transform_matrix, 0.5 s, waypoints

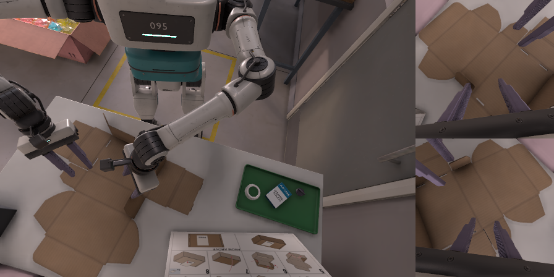R 490 -257 861, 34 23 -91, 45 -89 -5, 45. L 546 -90 874, 11 -35 -93, -91 -42 5, 66. Base. Camera 682 66 1548, -40 13 -91, 5 99 12
right matrix: 0.822 0.455 0.342 0.490 0.397 -0.889 0.228 -0.257 0.408 -0.052 -0.911 0.861; gripper: 0.045
left matrix: 0.404 -0.908 0.111 0.546 -0.840 -0.416 -0.349 -0.090 0.363 0.048 -0.931 0.874; gripper: 0.066
base: 0.000 0.000 0.000

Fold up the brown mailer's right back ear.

right matrix: 0.928 -0.242 0.284 0.472 -0.238 -0.970 -0.050 -0.324 0.287 -0.021 -0.958 0.864; gripper: 0.004
left matrix: -0.197 -0.971 -0.134 0.496 -0.859 0.236 -0.455 -0.082 0.473 0.025 -0.880 0.868
